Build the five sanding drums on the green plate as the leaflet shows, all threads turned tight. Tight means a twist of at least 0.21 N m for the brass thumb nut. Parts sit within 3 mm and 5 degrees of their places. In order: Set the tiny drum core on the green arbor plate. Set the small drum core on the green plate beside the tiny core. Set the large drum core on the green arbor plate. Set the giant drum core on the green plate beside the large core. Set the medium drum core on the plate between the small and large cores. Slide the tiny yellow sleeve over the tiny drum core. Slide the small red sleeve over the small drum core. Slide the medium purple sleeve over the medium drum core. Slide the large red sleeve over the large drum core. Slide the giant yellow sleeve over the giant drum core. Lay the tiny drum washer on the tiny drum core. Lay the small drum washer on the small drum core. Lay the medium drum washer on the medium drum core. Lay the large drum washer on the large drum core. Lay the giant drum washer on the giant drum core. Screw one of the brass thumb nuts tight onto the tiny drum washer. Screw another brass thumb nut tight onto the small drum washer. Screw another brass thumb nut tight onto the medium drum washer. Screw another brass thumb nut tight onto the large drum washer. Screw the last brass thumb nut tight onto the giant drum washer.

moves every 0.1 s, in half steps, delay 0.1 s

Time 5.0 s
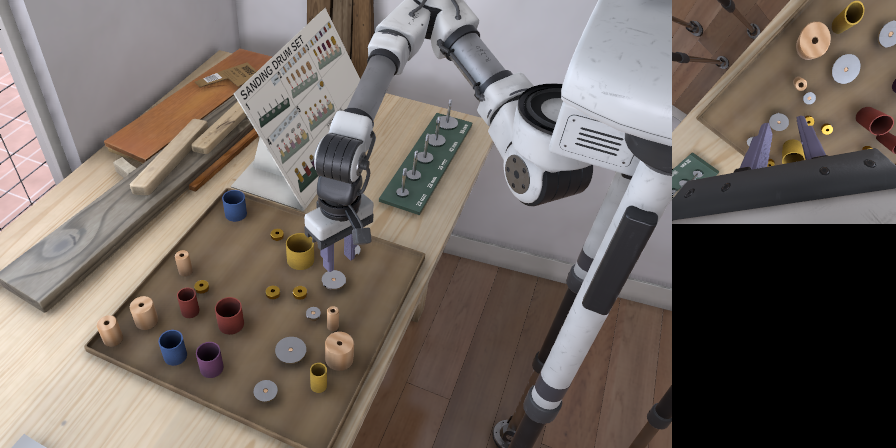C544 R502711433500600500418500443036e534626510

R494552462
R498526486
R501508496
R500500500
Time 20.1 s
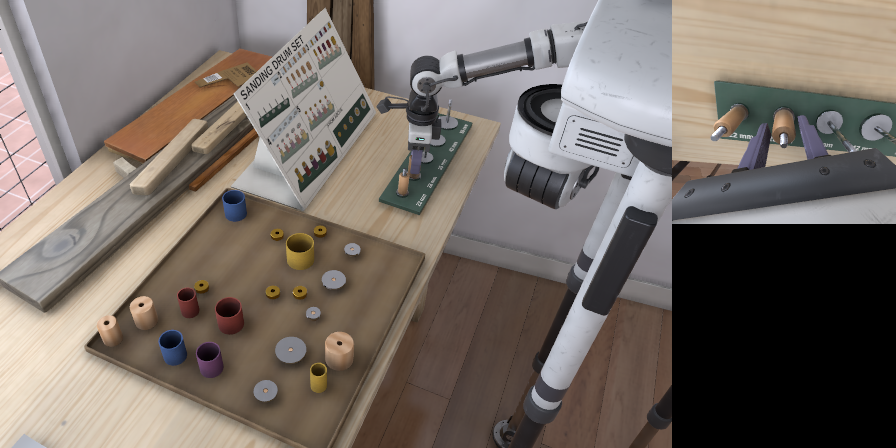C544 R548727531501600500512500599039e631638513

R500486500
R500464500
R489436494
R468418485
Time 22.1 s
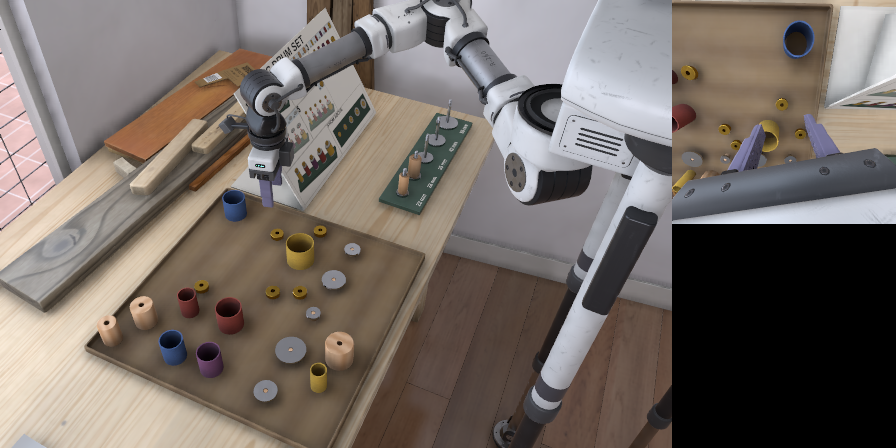C544 R465708480501600500520500598055e541632516

R400510414500504503500
R401510409500504500500
R402514408500504500500
R405516407
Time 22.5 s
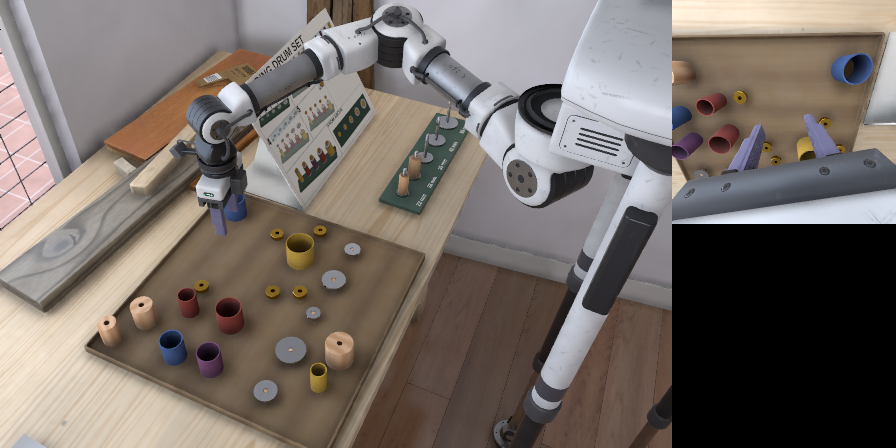C544 R444710462501600500523500597055e520636501

R408518407500504503500
R409520405
R413526406
R418530410500502500500
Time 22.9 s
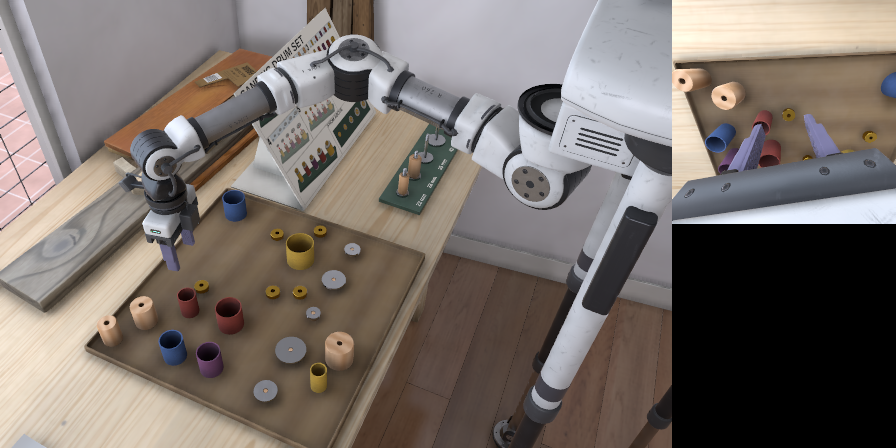C544 R426714442501600500525500597055e503643480

R433532427
R454532451
R476526476500500503500
hold
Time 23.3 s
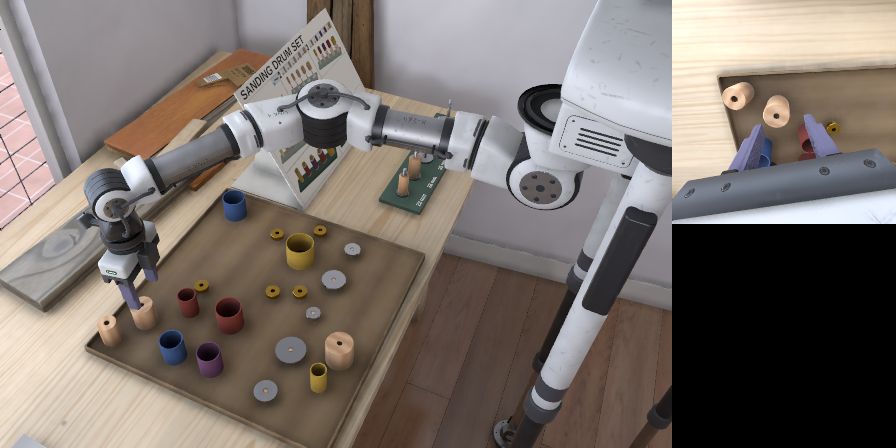C544 R414719429502600500526499597055e496648465

hold
R499498502
hold
hold
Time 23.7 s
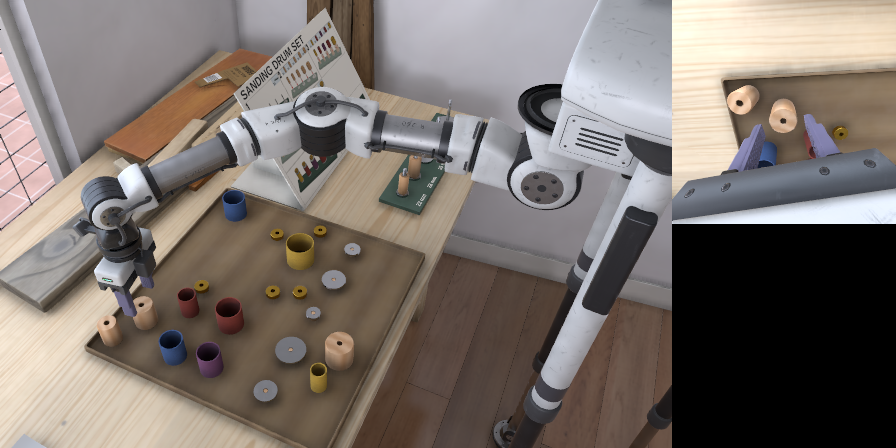C544 R413721428500600500526500596055e495649463

R500518500
R500536500
R501548498
R500542500500500500491
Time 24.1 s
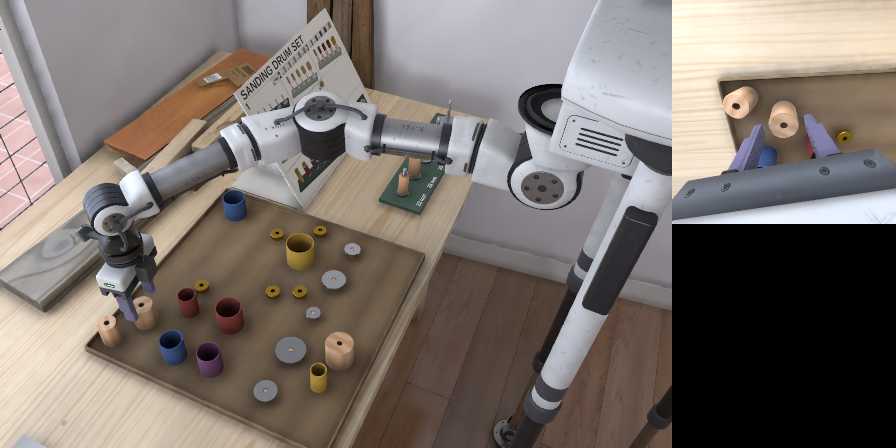C544 R413727428500600500526500596055e495652462

R500526500
R500512500500500500460
R501504498500500500460
R500502500500500500460
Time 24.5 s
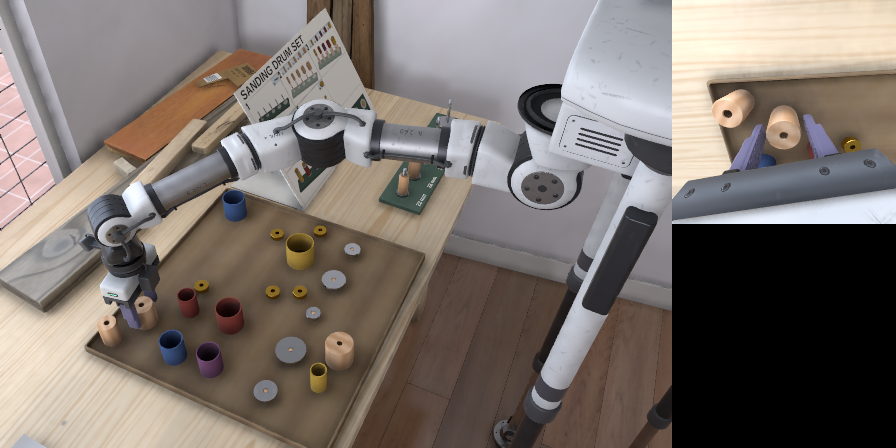C544 R413730428501600500526500596041e495654462

R500500500500500500460
R500496500500500500490
R502474501500500500490
R505448509499500502490
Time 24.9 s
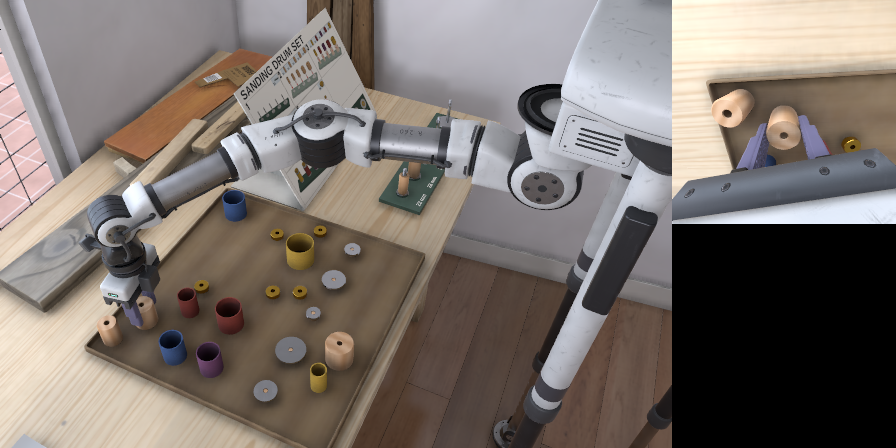C544 R413729428501600500526499596041e495653462

R524424531
R545414559
R564420581
R574434594
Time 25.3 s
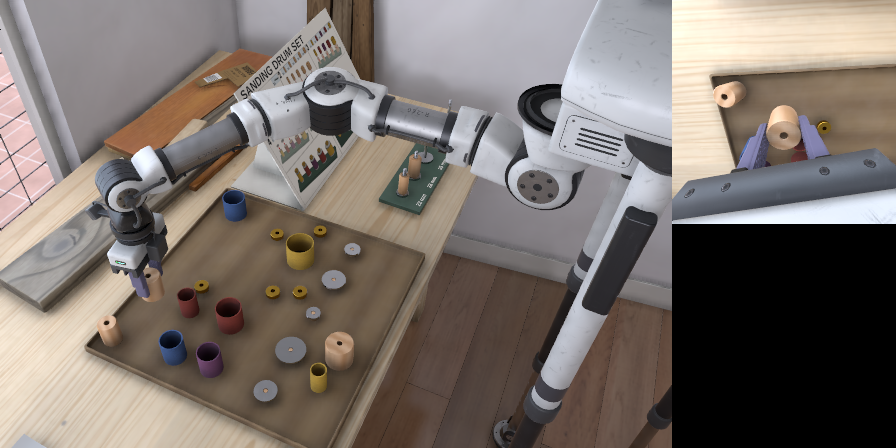C544 R421713438499600500526500596041e502642478

R581450601
R585460602
R589468603
R592472603
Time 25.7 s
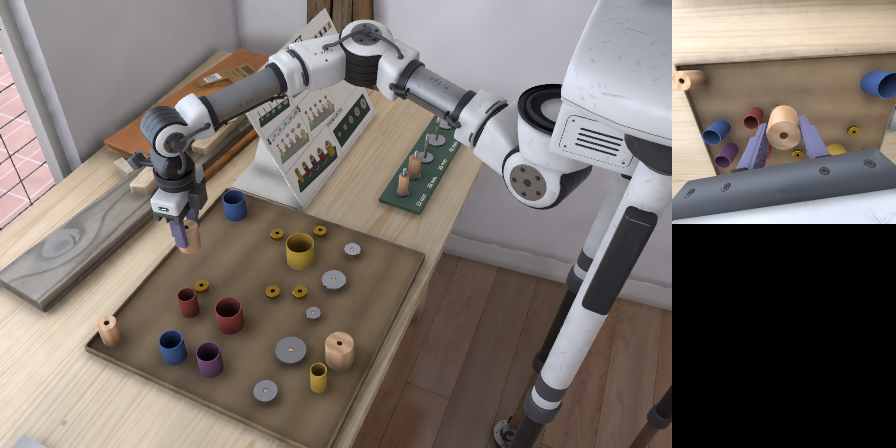C544 R436705456499600500526500596041e513636494

R592476603501500498500
R593480601
R596484601e609486565
R597486599
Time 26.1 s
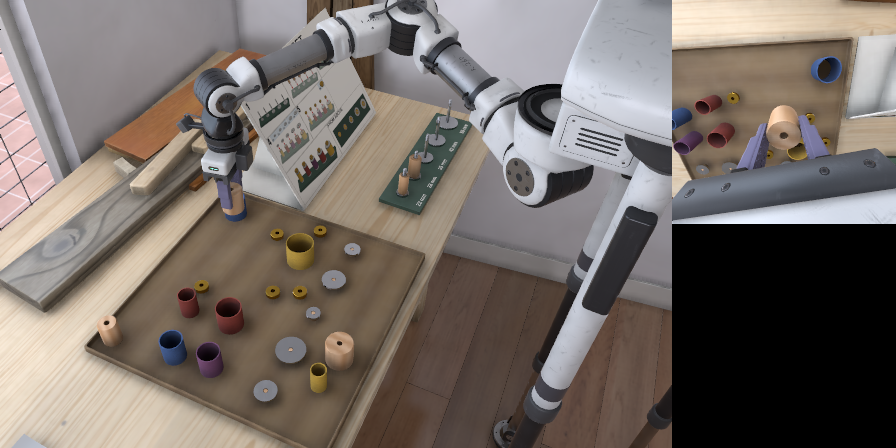C544 R457700479500600501526500596041e539629514

R599488598
R599490598
R600492596
R601494595
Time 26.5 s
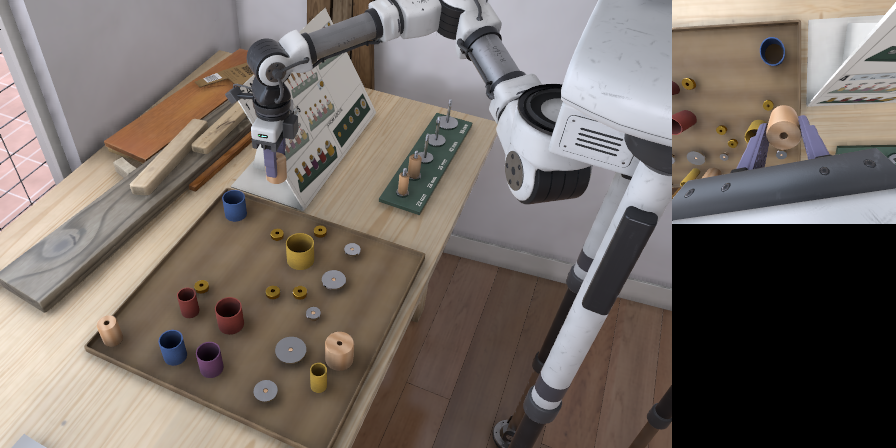C544 R474698496500600500526500596041e557627521

R604496592
R605498590
R605500590
R604502587
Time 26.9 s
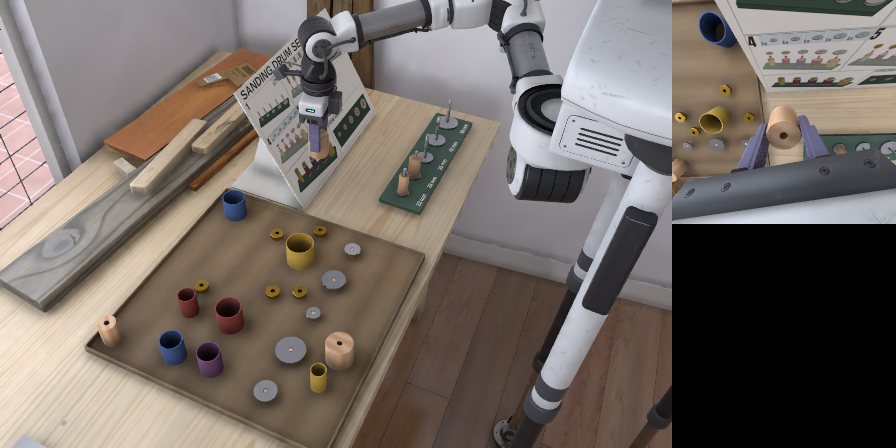C544 R498697517500600500526500596041e587627524

R606502586
R608502585
R610504584
R611508582
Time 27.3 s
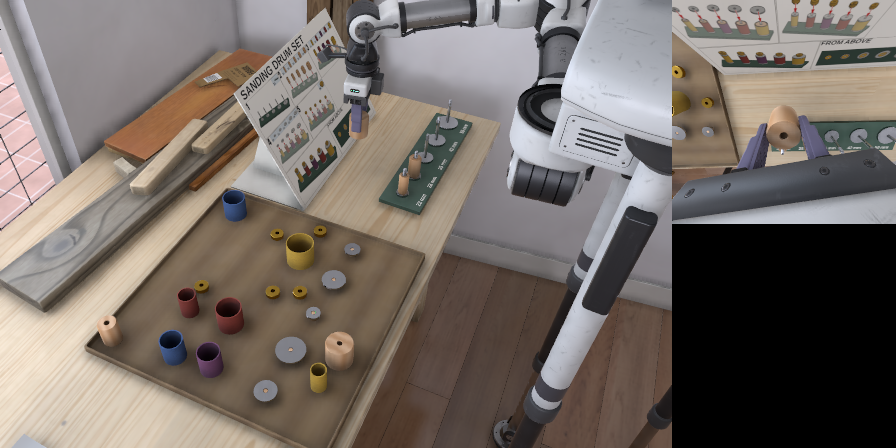C544 R520698534500600500526500596041e609628521

R609510581
R612510581
R613514579
R613518576
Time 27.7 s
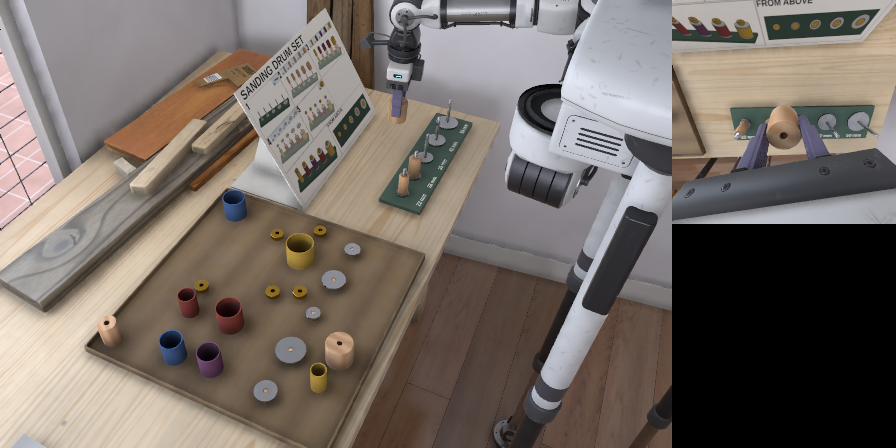C544 R543700551500600500526500596041e625630514

R610522571
R600526564
R574530545
R543532526
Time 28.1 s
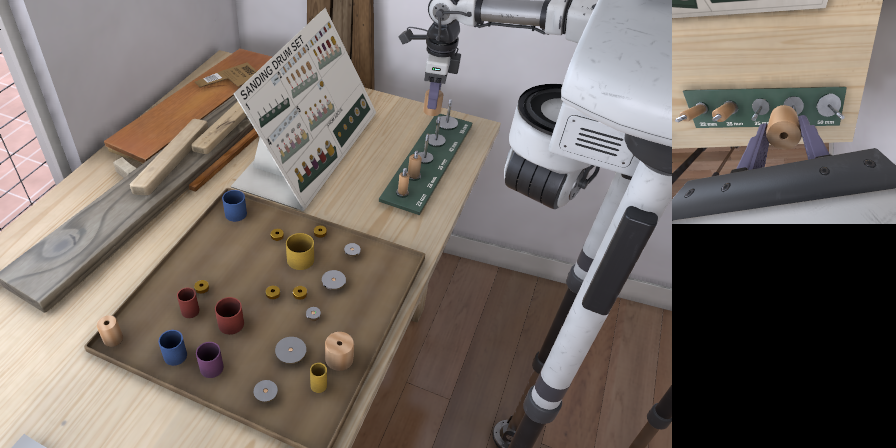C544 R563706563500600499526500596041e634635509

R519520512
hold
hold
hold
hold
